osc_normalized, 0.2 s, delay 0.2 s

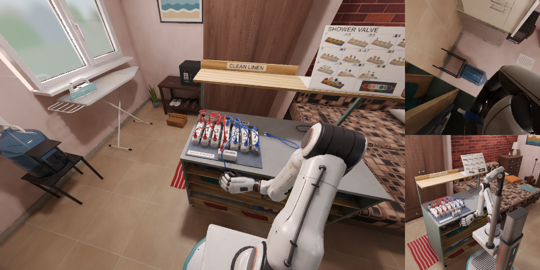R 490 147 781, 73 63 -28, -67 74 -7, 1, tips 24 49 155, 26 82 157, 9 61 105, -14 57 94, -30 55 84. Base. Head 14 43. Camera 22 175 1541, 71 17 -69, 23 -97 0

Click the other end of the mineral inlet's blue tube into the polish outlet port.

[0.000, 0.000, 0.000, 0.000, 0.000, 0.000, 1.00, 0.000, 0.006, -0.004, 0.000, -0.008, -0.003, 0.001, 0.001, -0.019, 0.000, 0.000, -0.023, 0.001, 0.003, -0.008, 0.000, 0.000, 0.000, 0.000, 0.000]
